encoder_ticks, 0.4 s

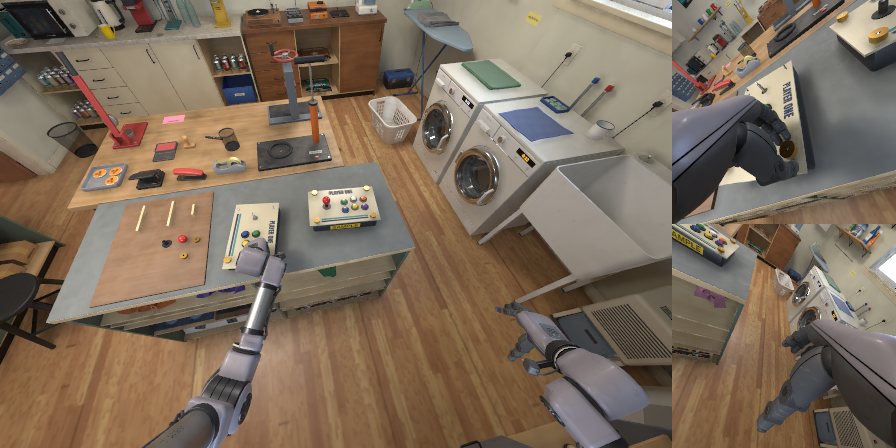R joints -30 65 126 28 -50 44, 398 -421 194, 0 0 -100, 100 0 0, 96, tips 15 -12 123, 26 105 124, 5 106 125, -16 106 122, -40 102 103. L joints 8 2 89 -18 -66 37, 522 338 75, 0 -1 -100, -83 -55 1, 32, tips 15 -23 124, 23 -70 125, 5 -70 125, -11 -40 66, -27 -38 59. Torso joints 775. Base. Head 11 57. Camera 228 14 855, 53 11 -84, 20 -98 0
1711,2786,3487,2364,1474,2552,96,15,-12,123,26,105,124,5,106,125,-16,106,122,-40,102,103,2141,2072,3059,1839,1295,2467,32,15,-23,124,23,-70,125,5,-70,125,-11,-40,66,-27,-38,59,775,0,0,2048,2178,2699

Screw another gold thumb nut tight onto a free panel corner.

1713,2784,3486,2366,1474,2550,96,15,-12,123,26,105,124,5,106,125,-16,106,122,-40,102,103,2275,1998,2837,1581,1070,3028,32,15,-23,124,23,-71,125,5,-71,125,-12,-40,66,-27,-38,59,775,0,0,2048,2177,2700
